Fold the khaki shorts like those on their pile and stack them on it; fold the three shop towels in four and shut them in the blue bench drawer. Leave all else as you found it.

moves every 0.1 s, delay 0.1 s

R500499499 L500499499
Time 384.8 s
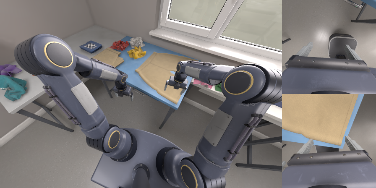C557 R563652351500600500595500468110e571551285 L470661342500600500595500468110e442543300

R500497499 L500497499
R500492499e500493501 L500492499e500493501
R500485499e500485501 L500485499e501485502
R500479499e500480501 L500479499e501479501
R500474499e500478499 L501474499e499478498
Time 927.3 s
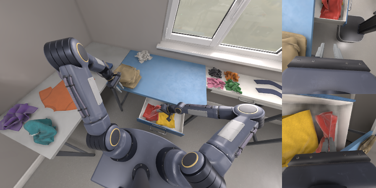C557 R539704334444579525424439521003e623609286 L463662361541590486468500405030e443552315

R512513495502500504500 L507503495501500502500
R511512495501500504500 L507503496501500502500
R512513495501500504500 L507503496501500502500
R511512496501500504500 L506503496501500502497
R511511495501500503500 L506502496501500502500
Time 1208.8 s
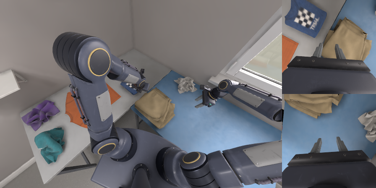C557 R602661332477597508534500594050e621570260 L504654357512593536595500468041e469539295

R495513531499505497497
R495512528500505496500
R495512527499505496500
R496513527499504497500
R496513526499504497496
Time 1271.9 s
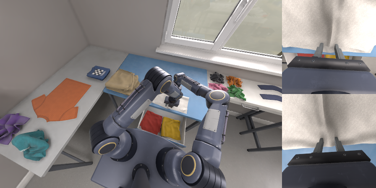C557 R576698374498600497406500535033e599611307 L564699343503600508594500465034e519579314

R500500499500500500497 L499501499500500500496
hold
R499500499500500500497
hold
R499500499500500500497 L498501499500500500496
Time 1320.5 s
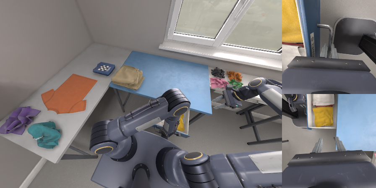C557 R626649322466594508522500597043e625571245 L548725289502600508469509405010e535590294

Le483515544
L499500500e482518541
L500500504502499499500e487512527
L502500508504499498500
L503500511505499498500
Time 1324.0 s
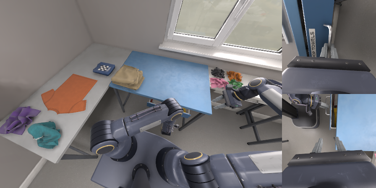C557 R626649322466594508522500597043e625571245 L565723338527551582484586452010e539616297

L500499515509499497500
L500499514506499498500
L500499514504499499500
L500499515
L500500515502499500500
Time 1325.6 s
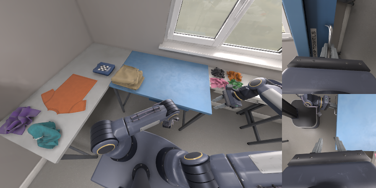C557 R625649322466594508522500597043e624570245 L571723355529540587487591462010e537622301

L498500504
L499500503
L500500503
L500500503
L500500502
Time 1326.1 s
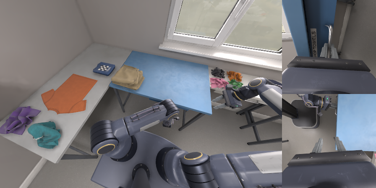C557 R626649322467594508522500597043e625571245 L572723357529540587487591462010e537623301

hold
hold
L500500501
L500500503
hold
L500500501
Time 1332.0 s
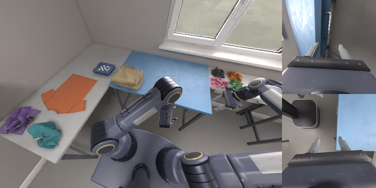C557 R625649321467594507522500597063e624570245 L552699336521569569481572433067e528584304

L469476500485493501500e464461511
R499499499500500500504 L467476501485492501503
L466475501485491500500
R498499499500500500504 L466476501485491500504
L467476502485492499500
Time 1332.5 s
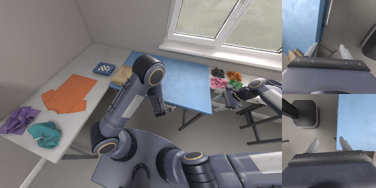C557 R625649321466594507522501597075e625570245 L534685336512587547491548413079e503559310

R499499499501500500503 L468477502486492498503
L470478501488492498500
R499499499500500499504 L471478500489493498500
L471479500489493497500
R498499499500500500504 L470479501489493497505
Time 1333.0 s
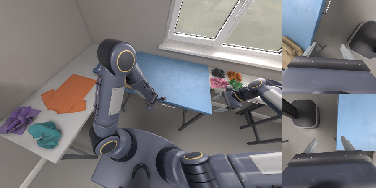C557 R625649321467594507522500597082e625570244 L518673337511595528506527404082e476548311

L471480501490493497500
R499499499500500500504 L472480500491493496500
R499499499 L472480500491492496500
L474482500492493496500
L485489500496496498500
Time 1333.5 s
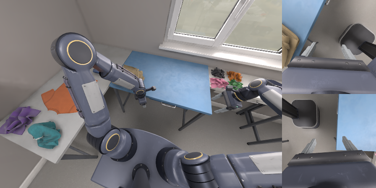C557 R626649320466594507522500597090e625570244 L504663338515598513521510403087e450545308

L494496500498498499503
hold
L500500500500500500500
hold
hold
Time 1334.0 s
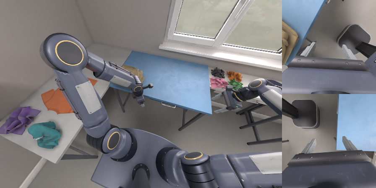C557 R626649320466594507522500597090e625570244 L503662338515598512522508403090e448545307

hold
hold
L499499499
hold
hold
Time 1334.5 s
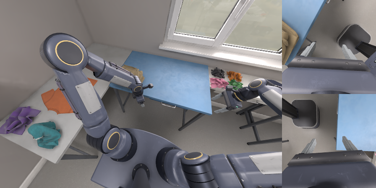C557 R626649320466594507522500597090e625570244 L503662338515598512522508403090e448545307

hold
hold
hold
hold
hold
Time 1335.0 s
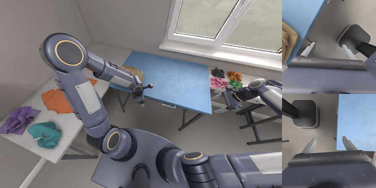C557 R626649320466594507522500597090e625570244 L503662338515598512522508403090e448545307

done
